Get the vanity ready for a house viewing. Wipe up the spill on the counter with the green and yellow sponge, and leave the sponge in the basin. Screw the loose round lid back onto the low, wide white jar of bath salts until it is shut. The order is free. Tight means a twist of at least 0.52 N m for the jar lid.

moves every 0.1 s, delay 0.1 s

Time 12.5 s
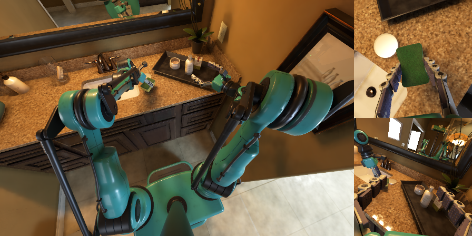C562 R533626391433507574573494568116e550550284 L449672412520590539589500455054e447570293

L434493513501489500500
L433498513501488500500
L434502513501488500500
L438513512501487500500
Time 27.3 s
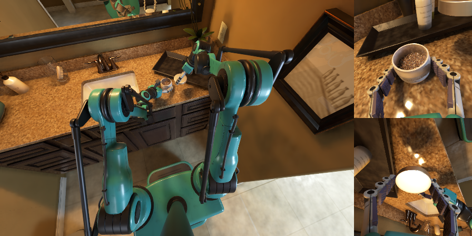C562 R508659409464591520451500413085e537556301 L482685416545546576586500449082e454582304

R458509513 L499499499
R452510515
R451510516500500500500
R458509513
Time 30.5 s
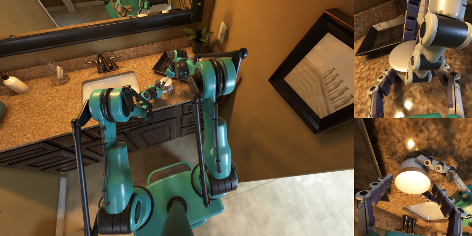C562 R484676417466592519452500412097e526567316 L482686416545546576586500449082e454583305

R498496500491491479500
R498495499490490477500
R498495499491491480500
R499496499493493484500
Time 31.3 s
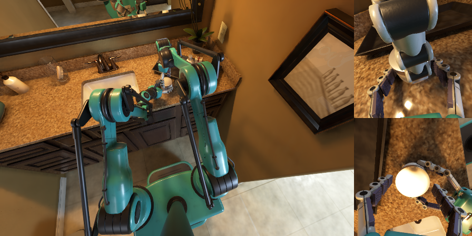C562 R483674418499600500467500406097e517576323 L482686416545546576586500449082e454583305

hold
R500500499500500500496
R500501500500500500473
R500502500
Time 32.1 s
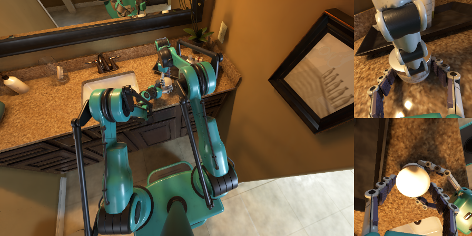C562 R483674418500600500467500406083e517577323 L482686416545546576586500449082e454583305

R500503499500545500500
R500503499500562500500
R500503499500569500500
R500503499500572500500
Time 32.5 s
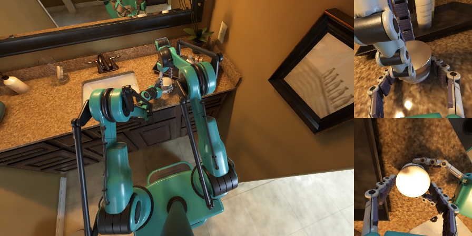C562 R483674418500600500434500425083e517577323 L482686416545546576586500449082e454583305

R500504499500572500500
R500504499500572500500
R500504499500572500500
R500504499500572500500
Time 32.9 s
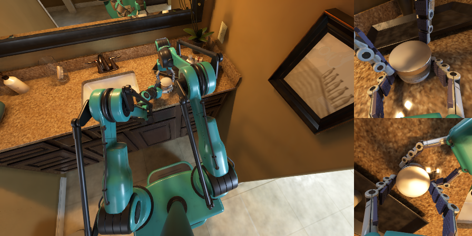C562 R483674418500600500400500496083e517577324 L482686416545546576586500449082e454583305

R500504499500572500500
R499504499500572501500
R499504499500573501500
R499504499500573501500
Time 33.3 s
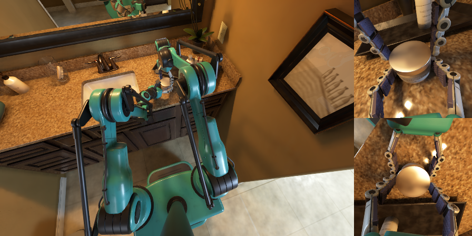C562 R483674418500600500429500570082e517577324 L482686416545546576586500449082e454583305

R499504499500571500500
R499504499500566500500
R499504499500559500500
R499504499500549501500
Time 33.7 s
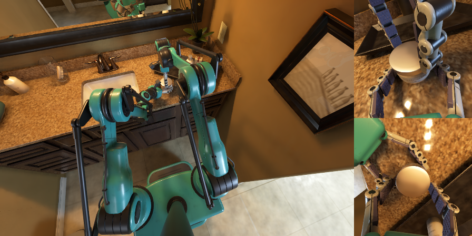C562 R483675418500600500501500600082e517577324 L482686416545546576586500449082e454583305

R499504499500541501500
R499504499500534500500
R499504500500529500500
R500504500500519500500
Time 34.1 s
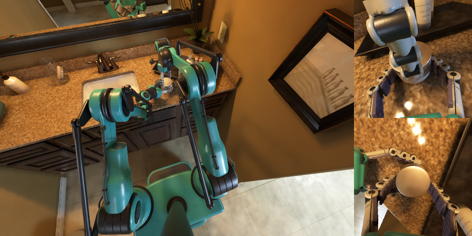C562 R483675418500600500547500588083e517577324 L482686416546546576586500448082e454583306

hold
hold
hold
hold
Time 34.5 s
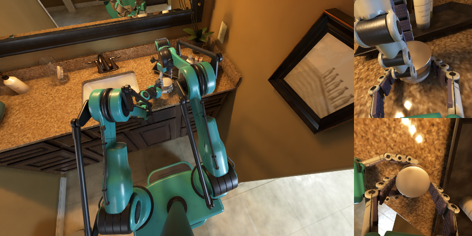C562 R483675418500600500558500581083e517577324 L482686416547547575585499447080e453583305

R499504499500504501514
hold
hold
hold
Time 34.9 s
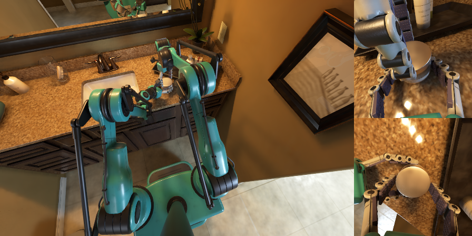C562 R483675418500600500559500581091e517577324 L482686416546546576586499448080e453583305

hold
hold
R500492499
R500483499
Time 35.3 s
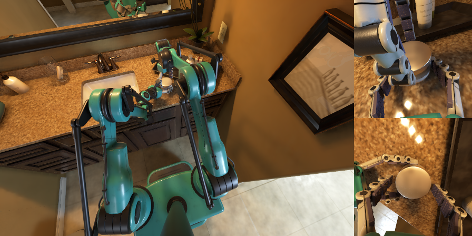C562 R483676418499600500561501579097e517577324 L482686416545546576586499449080e454583305

R505471497502500500500
R512462495505500501500
R524459491510500503500 L500493499
R537463487516500506500 L500483499
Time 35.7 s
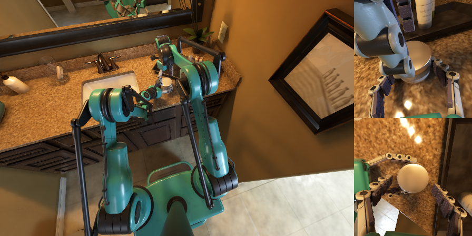C562 R484669417499600501561499579097e518573320 L482686416545546576586499449080e454582305

R546469484520500507500 L501472503500498500500
R550472482521500508500 L503463511501497500500
R546476483519500507500 L508466524501496500500
R537481486516500505500 L512476540501496500500
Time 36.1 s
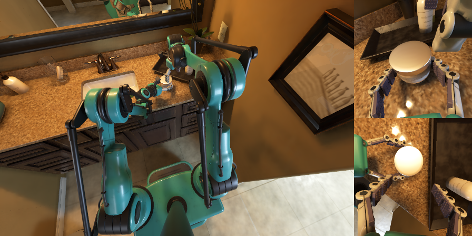C562 R497658413492597521561488578097e528559304 L482679417544547577587500450080e454578301

R525488491511500503500 L515487551501496500500
R513493495 L516494558501496500500
L517496558501496499500
L517497559501496499500
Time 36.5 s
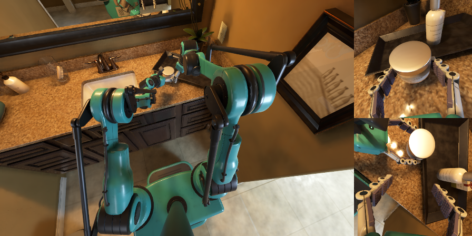C562 R508653410487593535562480576097e533552293 L487674432541547578589500454080e457581304

L517497558501496499500
L518497558501496500500
L517499556501496500500
L515501552501496500500
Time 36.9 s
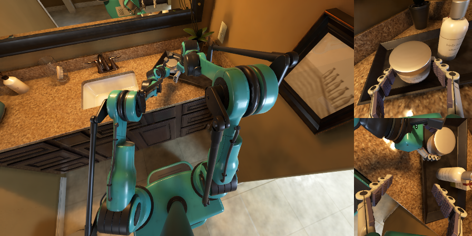C562 R508653410487593535562480576097e533552292 L493673452538547580591499458080e461593311

L512508541
L507519526
L503526512
L500526503
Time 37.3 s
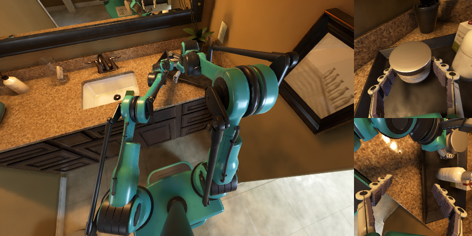C562 R508653409487593535562480576097e533552292 L497676467535547581592500461080e464609317

L499519500
L499510498
hold
hold
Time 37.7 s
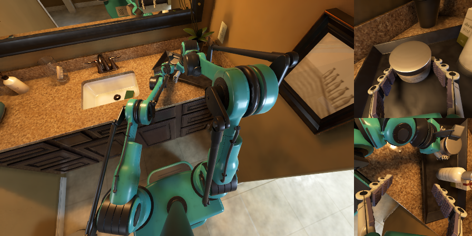C562 R508653409487593535562480576097e533552292 L498684468535546582592500461080e464616319

hold
hold
L500499499500500500520
hold
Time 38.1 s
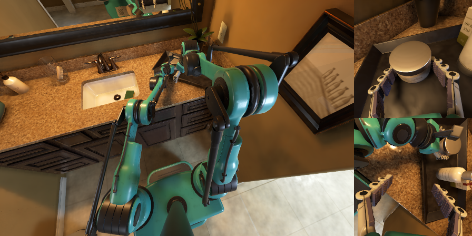C562 R508653409487593535562480576097e533552292 L498684468535546581592499461080e464616319

hold
hold
hold
hold
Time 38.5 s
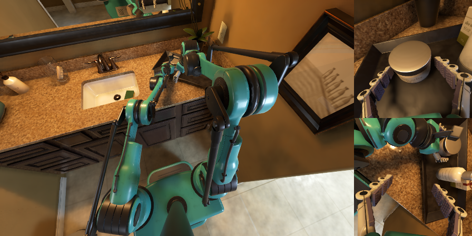C562 R508653409487593535562480576097e533552292 L498685469535547581592499461100e464616319

L498495495
L495491489
L491485479
L487478469
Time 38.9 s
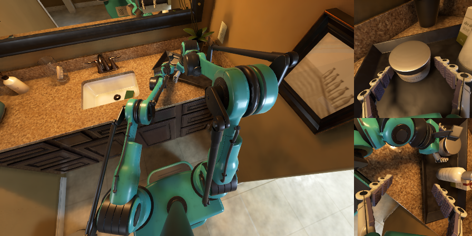C562 R508653409487593535562480576097e533552292 L497684467535546581592500461100e464614318

L483472461
L481467457
L481465456
L483465458
